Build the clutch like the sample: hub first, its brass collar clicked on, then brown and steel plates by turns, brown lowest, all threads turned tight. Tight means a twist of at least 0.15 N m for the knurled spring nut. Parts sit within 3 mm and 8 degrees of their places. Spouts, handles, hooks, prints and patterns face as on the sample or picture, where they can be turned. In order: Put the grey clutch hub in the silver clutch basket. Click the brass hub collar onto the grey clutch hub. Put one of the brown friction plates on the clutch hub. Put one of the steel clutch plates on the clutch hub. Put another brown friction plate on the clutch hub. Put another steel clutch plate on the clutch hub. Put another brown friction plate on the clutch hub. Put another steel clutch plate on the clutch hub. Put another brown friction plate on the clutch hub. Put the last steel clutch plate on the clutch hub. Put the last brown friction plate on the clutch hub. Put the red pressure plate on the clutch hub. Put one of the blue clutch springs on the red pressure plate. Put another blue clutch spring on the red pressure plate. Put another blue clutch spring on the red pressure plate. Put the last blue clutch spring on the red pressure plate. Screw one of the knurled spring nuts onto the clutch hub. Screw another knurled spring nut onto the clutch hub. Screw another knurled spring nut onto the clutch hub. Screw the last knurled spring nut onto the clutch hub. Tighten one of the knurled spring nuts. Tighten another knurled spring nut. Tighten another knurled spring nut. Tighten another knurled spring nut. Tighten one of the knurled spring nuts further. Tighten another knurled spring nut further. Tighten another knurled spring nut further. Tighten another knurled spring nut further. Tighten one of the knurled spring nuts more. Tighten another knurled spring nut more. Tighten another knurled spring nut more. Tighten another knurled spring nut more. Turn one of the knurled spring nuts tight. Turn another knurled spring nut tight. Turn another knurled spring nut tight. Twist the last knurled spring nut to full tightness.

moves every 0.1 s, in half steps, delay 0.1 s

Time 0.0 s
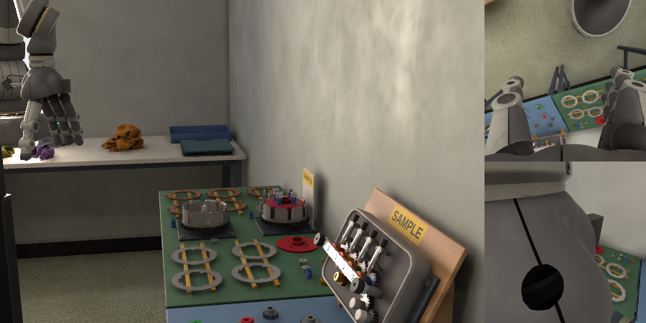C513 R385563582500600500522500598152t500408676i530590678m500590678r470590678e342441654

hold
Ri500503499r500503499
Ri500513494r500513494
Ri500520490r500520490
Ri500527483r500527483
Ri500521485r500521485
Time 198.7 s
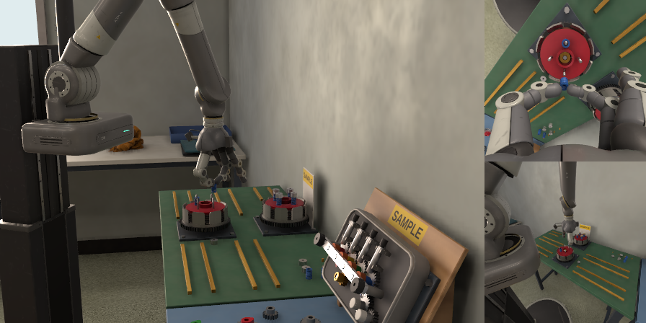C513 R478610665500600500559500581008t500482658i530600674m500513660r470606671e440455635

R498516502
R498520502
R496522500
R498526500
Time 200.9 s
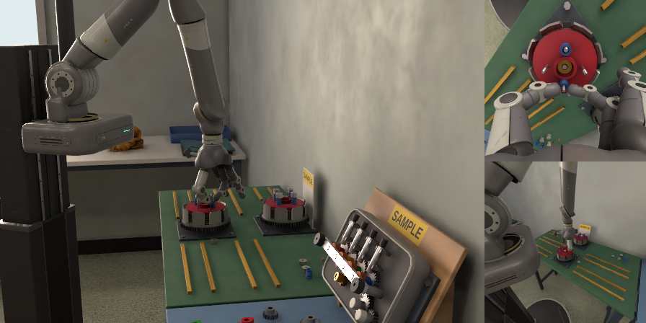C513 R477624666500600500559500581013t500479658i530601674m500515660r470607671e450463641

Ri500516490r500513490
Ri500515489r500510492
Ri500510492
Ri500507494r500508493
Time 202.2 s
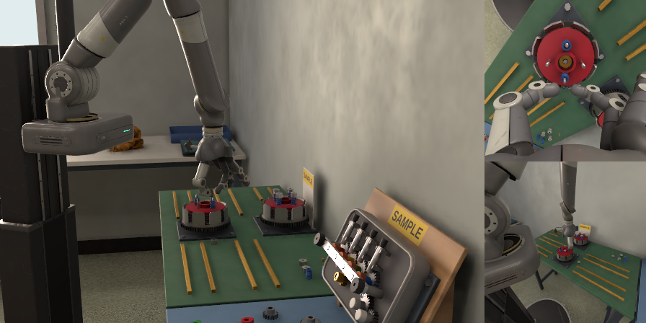C513 R478617665500600500559500581018t500478658i530624657m500520660r470625657e444459637

R554504429500498500500
R558516423
R558520421500498500500
R560518421
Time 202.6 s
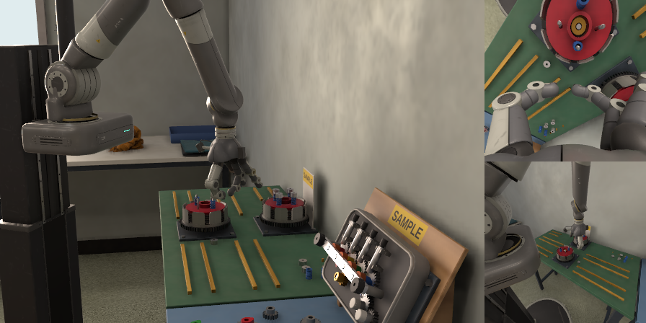C513 R489617650500600500558500581021t500477658i530625657m500521660r470625657e445462625

R560518421
R558518423
R558518423500498500500
R560518421
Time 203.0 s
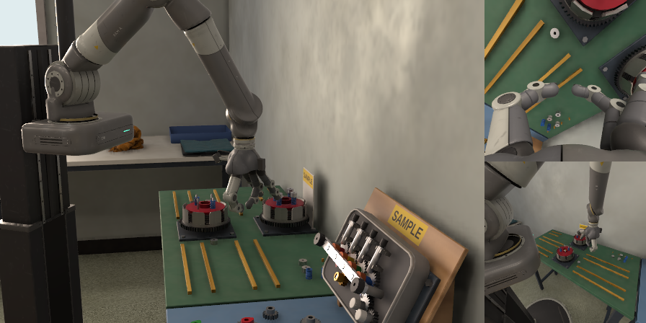C513 R502621633500600500558500582021t500477658i530625657m500521660r470625657e449471613

R560520421498498498500
R560520423e513548459
R558518425500498498500e511550459
R558518421e511552465
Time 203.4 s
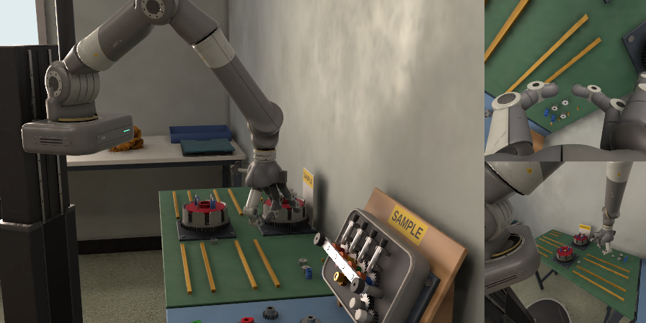C513 R515625615499600500556500583021t500477658i530625657m500521660r470625657e452481603

R558518421e513556469
R560518423498498498500
R560518425
R556520427
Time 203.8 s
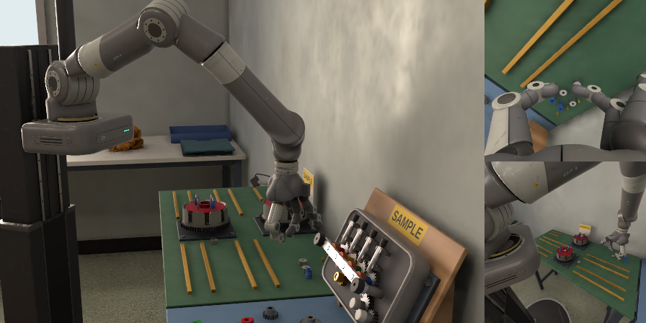C513 R528629598500600500555500583021t500477658i530625657m500521660r470625657e455494596

R545522438
R534526453500498498500
R524522472
R513516485
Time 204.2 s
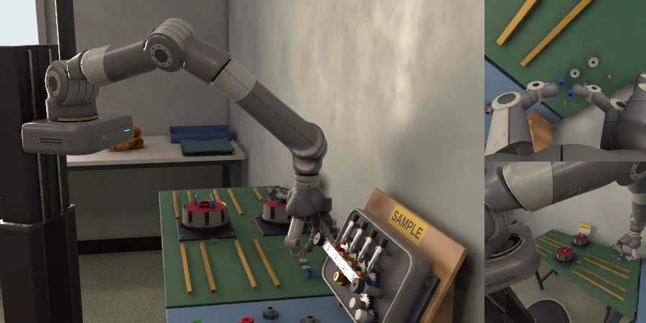C513 R539635584500600501554499584021t500477658i530625657m500521660r470625657e459508593

R503508494
hold
R500500500
hold
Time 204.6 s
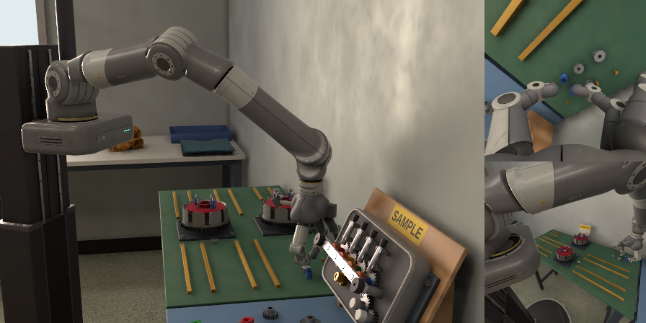C513 R540637582500600501554499584021t500477658i530625657m500521660r470625657e460511593

hold
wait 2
R500506500
R500514500
R498520500
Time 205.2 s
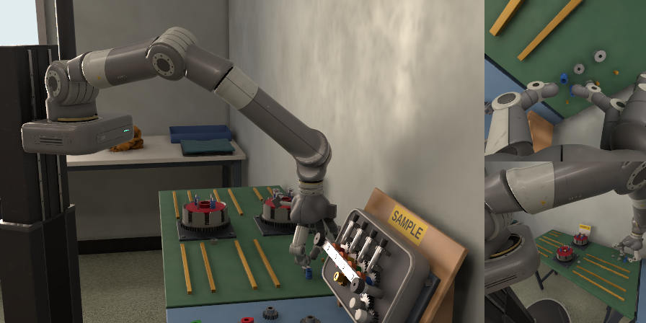C513 R540638582500600500554500584021t500477658i530625657m500521660r470625657e460512593

R498522500
R500520500
R502516500
hold
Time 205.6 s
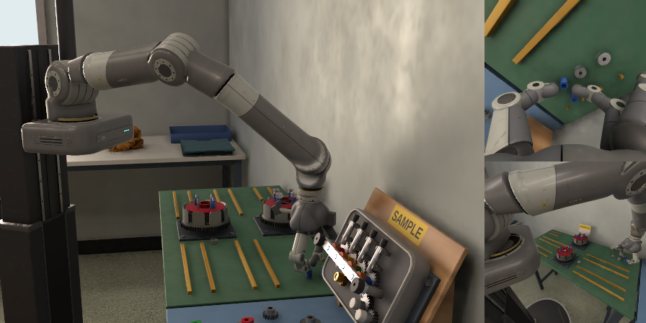C513 R540642582500600500554500584021t500477658i530625657m500521660r470625657e461515593

hold
hold
R498500500
hold
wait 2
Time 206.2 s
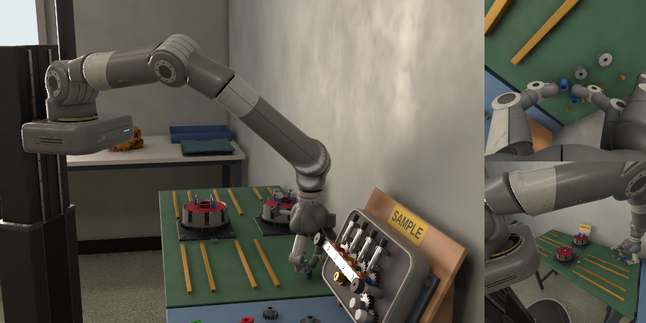C513 R540643582500600500554500584021t500477658i530625657m500521660r470625657e461516593

Rt500506500m500495500
hold
Rm500495500
Rt500504500m500495500
Rt500503500m500495500
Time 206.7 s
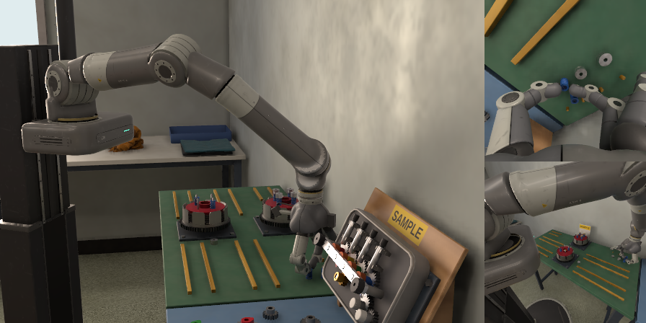C513 R540643582500600500554500584011t500482658i530625657m500516660r470625657e461516593

Rt500503500m500495500
Rt500499499m500499499
Rt500501498i500496504m500496497r500496504
Rt500502498i500493506m500496497r500493506
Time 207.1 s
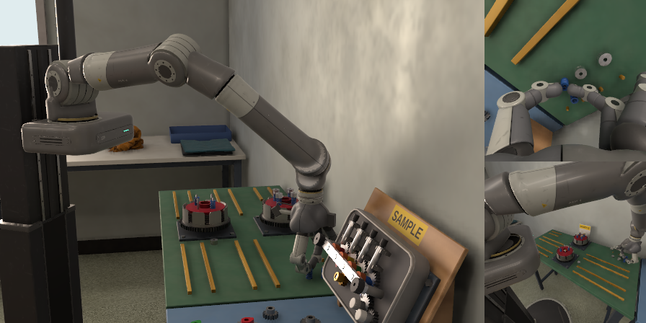C513 R540643582500600500554500584008t500482658i530624657m500513660r470625657e461516593

Rt500503498i500493506m500495498r500493506
Ri500492506r500492506
Ri500492506r500492506
Ri500492506r500492506
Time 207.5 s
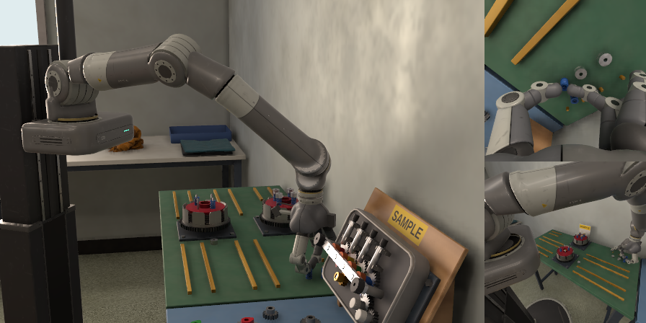C513 R540643582500600500554500584008t500482658i530616665m500513660r470616664e461516593

R500496500i500492505m500496498r500492505
R500488500
R500476500500498500500
R498468502500496500500i500495502r500495503
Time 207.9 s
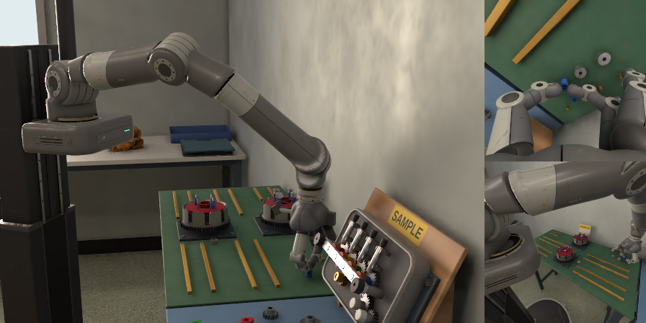C513 R540641582500600500554500584008t500482658i530606671m500513660r470606670e461515593

R493458511500488500500i500495503r500495503
R484446523500480502500
R471446543500472500500
R457462568500466500500i500498501r500498500
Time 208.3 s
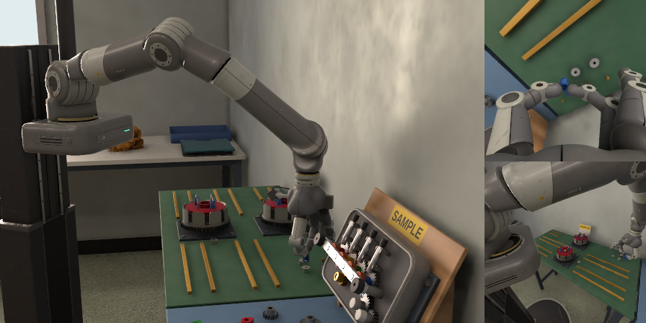C513 R538633584500600500546500589008t500482658i530602673m500513660r470602673e458506593

R447474581500464502500e477438508
R443478585500464502500e477442510
R443478585500466502500e479446516
R443480585500466502500
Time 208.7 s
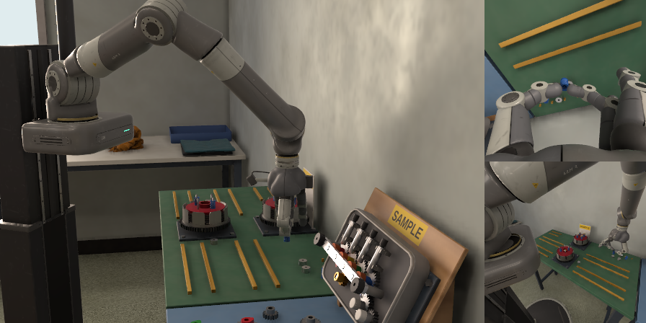C513 R526625603500600500517500598008t500482658i530600674m500513660r470600673e453491595

R443480585500464500500
R443480585500464500500
R443480585502464502500
R443480585502464502500
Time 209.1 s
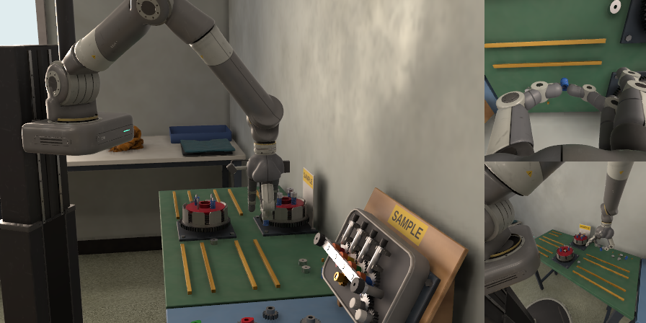C513 R513620622501600499490501599008t500482658i530600674m500513660r470600673e449480601

R443480585500466502500
R443478585500466502500
R443480585500464502500
R443480585500464502500
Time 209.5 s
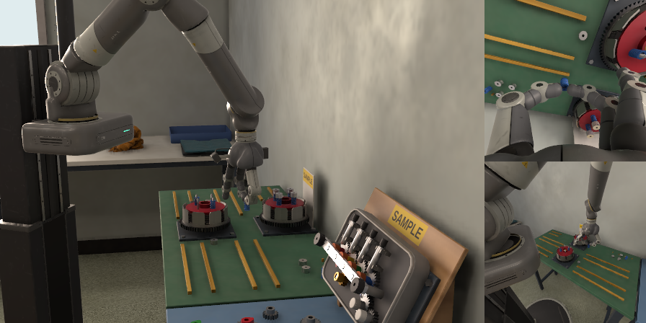C513 R500616641500600500463501593008t500482658i530600674m500513660r470600673e446471608

R443480585500466502500e492476529
R445480585502466500500
R445480583502464500500
R445480583500464502500
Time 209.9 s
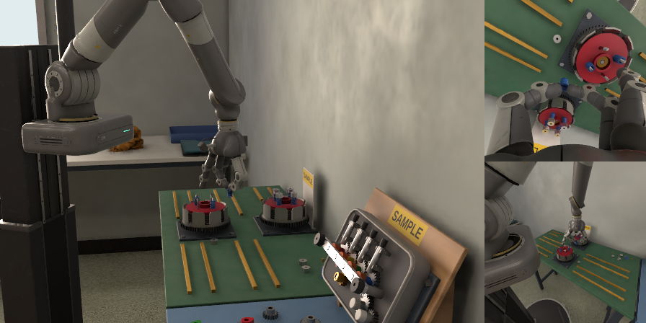C513 R488611660501600500439501579008t500482658i530600674m500513660r470600673e444465616

R448486577500468502500
R457494562500474502500
R470502545502480500500
R482510528502486500500
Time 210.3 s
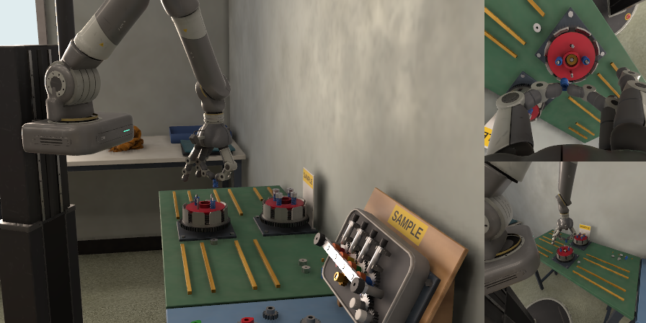C513 R477609676500600499422501563008t500482658i530600674m500513660r470600673e444461625

R491512513
R496506504500498502500
hold
hold
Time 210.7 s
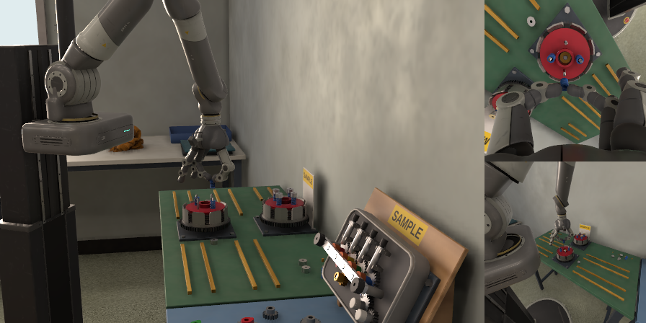C513 R476611678500600500420500559008t500482658i530600674m500513660r470600673e446462627

hold
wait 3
R500506498
R498514498
R498520496
